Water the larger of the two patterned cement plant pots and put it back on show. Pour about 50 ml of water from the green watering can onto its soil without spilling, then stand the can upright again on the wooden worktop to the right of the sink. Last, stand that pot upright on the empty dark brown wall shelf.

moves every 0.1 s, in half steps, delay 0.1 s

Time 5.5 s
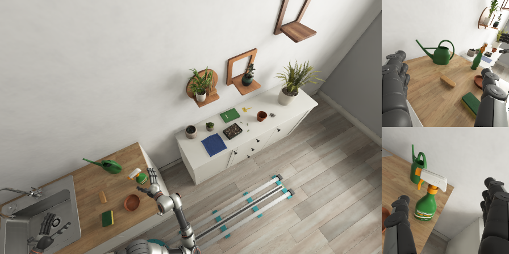C559 R407789326432519571559457568126t500425645i523574647m500574647r477574647e482819222 L285786266533509594594490468126t500576645i523426647m500426647r477426647e280830146

hold
R500496500 L500496500
R500484500e500484500 L500484500e500484500
R500468500e499466498 L500468500e502466499
R500454500e501456502 L500456500e498456501
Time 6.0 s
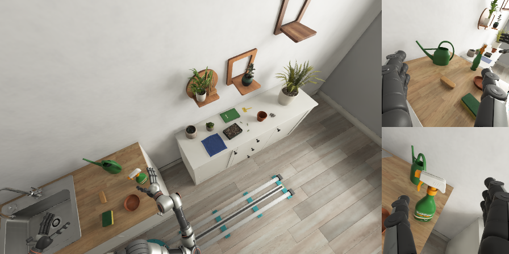C559 R407786327432519571559457568126t500425645i523574647m500574647r477574647e482818223 L285783266533509594594490468126t500576645i523426647m500426647r477426647e280829146

R499446498e502456508 L500448500e491456504
R500452500e502458506 L500452500e495458503
R501460502e501460502 L500458500e500460500
R500462500e499460498 L500462500e502460499
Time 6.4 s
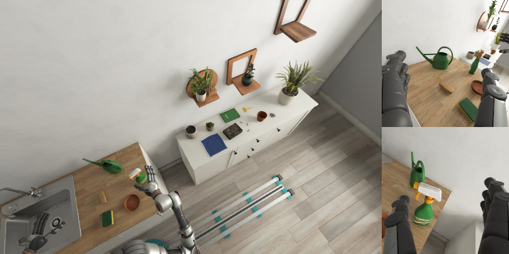C559 R407775327432519571559457568126t500425645i523574647m500574647r477574647e483808224 L285773266533509594594490468126t500576645i523426647m500426647r477426647e279819147

R500460500e499460498 L500460500e502460499
R500460500e500458500 L500458500e500460500
R500462500e499460498 L500462500e501460498
R500472500e496462491 L500474500e511462493
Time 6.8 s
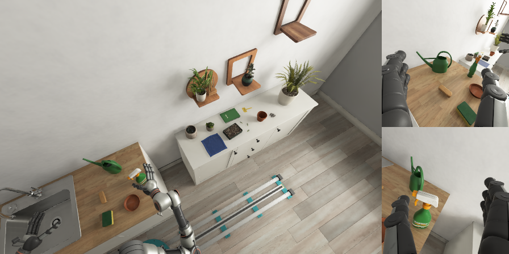C559 R407765327432519571559457568126t500425645i523574647m500574647r477574647e483797223 L285763266533509594594490468126t500576645i523426647m500426647r477426647e279808146

R500488500e496476491 L500488500e511476493
hold
hold
hold
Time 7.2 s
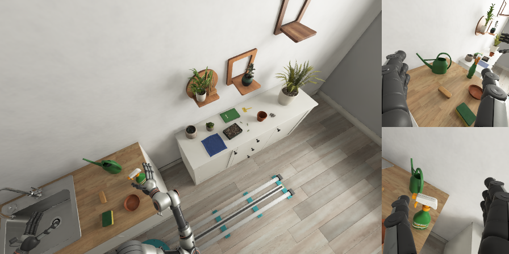C559 R407764326432519571559457568126t500425645i523574647m500574647r477574647e482794222 L285761266533509594594490468126t500576645i523426647m500426647r477426647e281804145

hold
hold
B500497500
B500492500
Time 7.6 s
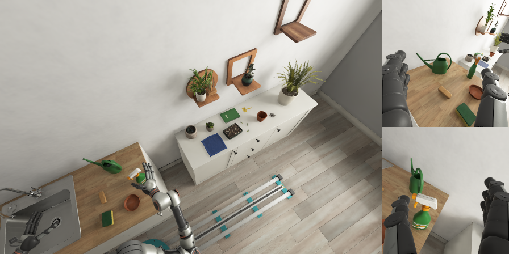C559 R407764327432519571559457568126t500425645i523574647m500574647r477574647e482794222 L285761266533509594594490468126t500576645i523426647m500426647r477426647e280805146

B500486500
B500479500
B500473500
B500468500
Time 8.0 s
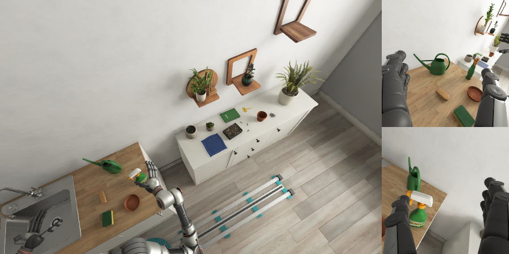C559 R413764330432519571559457568126t500425645i523574647m500574647r477574647e487794225 L291761269533509594594490468126t500576645i523426647m500426647r477426647e285805148

B500463500
B500457500
B500452500
B500448499
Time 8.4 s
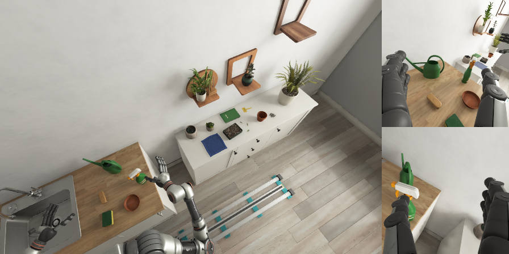C559 R429764337432519571559457568126t500425645i523574647m500574647r477574647e502794232 L306761277533509594594490468126t500576645i523426647m500426647r477426647e300805156

B500444499
B500440500
B500437500
B501434500
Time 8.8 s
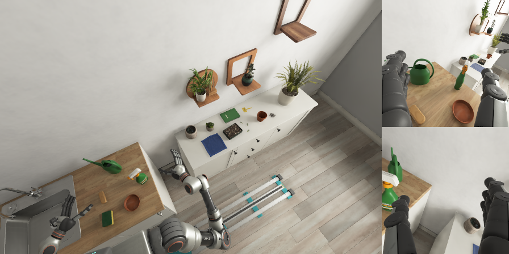C559 R452764349432519571559457568126t500425645i523574647m500574647r477574647e524794243 L330761289533509594594490468126t500576645i523426647m500426647r477426647e322805167

B501432500
B500430500
B500429499
B500428499
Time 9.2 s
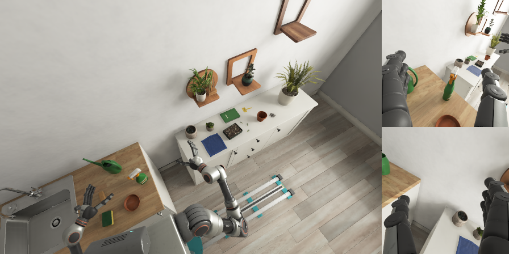C559 R483764365432519571559457568126t500425645i523574647m500574647r477574647e558794261 L360761305533509594594490468126t500576645i523426647m500426647r477426647e356805185

B500428500
L500500500 B500429500
B501429500
B501430500
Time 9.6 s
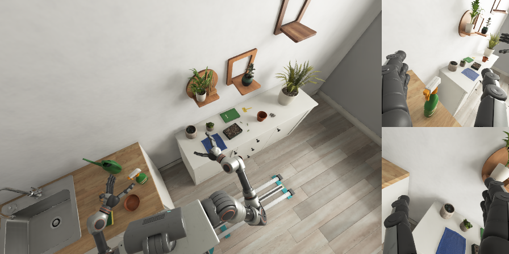C559 R508764378432519571559457568126t500425645i523574647m500574647r477574647e579794272 L385761318533509594594490468126t500576645i523426647m500426647r477426647e377805195

R498500501 B500433500
B500435500
B500438499
B500441499
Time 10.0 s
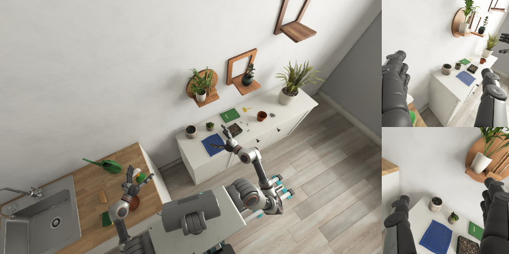C559 R534764392432519571559457568126t500425645i523574647m500574647r477574647e606794285 L412761331533509594594490468126t500576645i523426647m500426647r477426647e404805209

B500445500
B501449500
B501454500
B500459500
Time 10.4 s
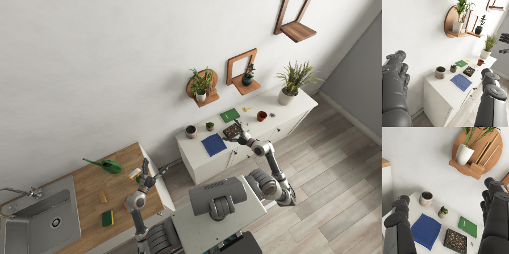C559 R558764404432519571559457568126t500425645i523574647m500574647r477574647e632794299 L436761344533509594594490468126t500576645i523426647m500426647r477426647e430805223

B500464500
B500469500
B500475500
B500481500
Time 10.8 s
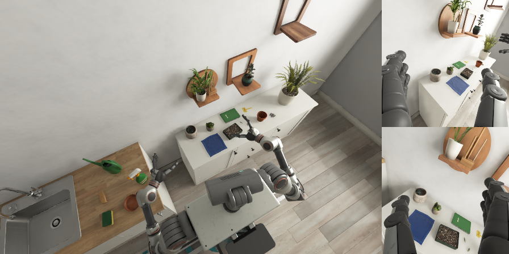C559 R570764409432519571559457568126t500425645i523574647m500574647r477574647e643794304 L447761349533509594594490468126t500576645i523426647m500426647r477426647e440805228

B500488500
B500494500
hold
hold
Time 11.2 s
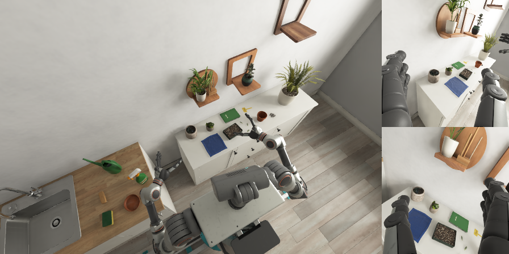C559 R574764412432519571559457568126t500425645i523574647m500574647r477574647e648794307 L451761352533509594594490468126t500576645i523426647m500426647r477426647e446805231

hold
hold
hold
hold
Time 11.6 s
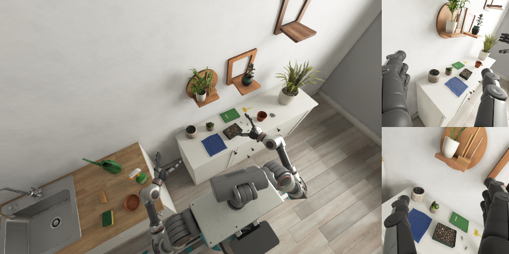C559 R573764411432519571559457568126t500425645i523574647m500574647r477574647e648794307 L451761351533509594594490467126t500576645i523426647m500426647r477426647e446805231

hold
hold
L473506509497496495500t500497500i500503500m500503500r500503500
L447512518494492491500t500491500i500509500m500509500r500509500
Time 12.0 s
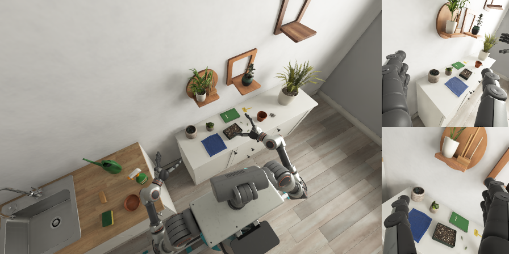C559 R573764411432519571559457568126t500425645i523574647m500574647r477574647e648794307 L450761351533509594594489468126t500576645i523426647m500426647r477426647e446805231

L424520526490488486500t500488500i500512500m500512500r500512500
L407524531489486482500t500489500i500511500m500511500r500511500
L399524533489484482500t500492500i500511500m500511500r500511500
L399522533487482483500t500493500i500511500m500511500r500511500e470494535
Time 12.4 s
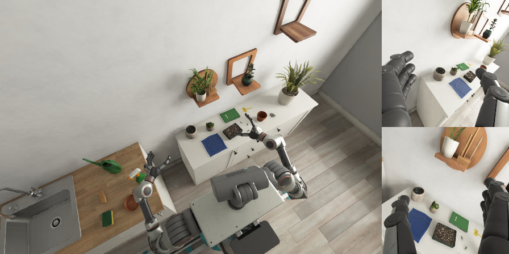C559 R573764411432519571559457568126t500425645i523574647m500574647r477574647e648794307 L432766358526513596594476477106t500563645i523439647m500439647r477439647e440804235

L401522532487482483500t500494500i500511500m500511500r500511500
L401522534487484483500t500494500i500511500m500511500r500511500
L401524534487484483500t500493500i500511500m500511500r500511500
L400524530487482483500t500492499i500511500m500511500r500511500
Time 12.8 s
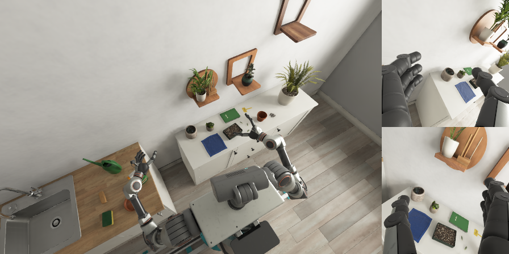C559 R573764411432519571559457568126t500425645i523574647m500574647r477574647e648794307 L410771365517519597592462491087t500557646i523452647m500452647r477452647e433801243

L401524524487482483500t500491499i500512500m500512500r500512500
L402526520487482483500t500490500i500512500m500512500r500512500e469482533
L404526511487480481500t500490500i500512500m500512500r500512500e472482528
L405526502487480481500t500490500i500505500m500505500r500505500e468478519
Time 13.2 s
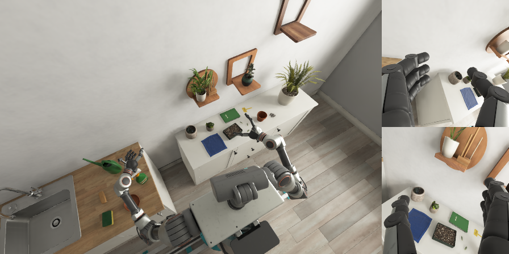C559 R573764411432519571559457568126t500425645i523574647m500574647r477574647e648794307 L388776370508526596586449507064t500548645i523466647m500466647r477466647e425797251

L405528492484480479500t500490500i500505500m500505500r500505500e466476511
L405528484484480479500t500489500e465474509
L407530475484480477500t500489500e466474503
L409530468484478477500t500495499i500504499m500504499r500504499e467472498
